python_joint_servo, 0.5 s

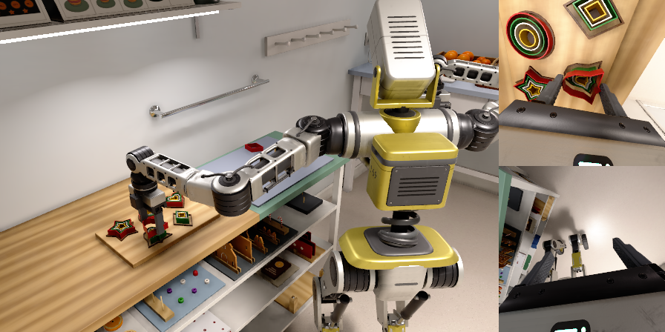R joints 113 61 -93 125 -71 97 -115, 336 -224 201, 0 0 -100, 0 -100 0, 110. L joints 102 137 -95 86 -99 93 -96, 16 677 62, 1 1 -100, -71 -71 -1, 68. Torso joints 350. Base. Camera -902 410 722, 88 -2 -47, -3 -100 -3
right.servo_j([1.975, 1.069, -1.628, 2.184, -1.239, 1.700, -2.009])
right.gripper.move(0.110)
left.servo_j([1.789, 2.396, -1.651, 1.497, -1.732, 1.618, -1.683])
left.gripper.move(0.068)
torso.move(0.350)
base.move(0.000, 0.000, 0.000)

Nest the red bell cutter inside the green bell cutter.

left.servo_j([1.827, 2.399, -1.722, 1.484, -1.756, 1.570, -1.697])
left.gripper.move(0.062)
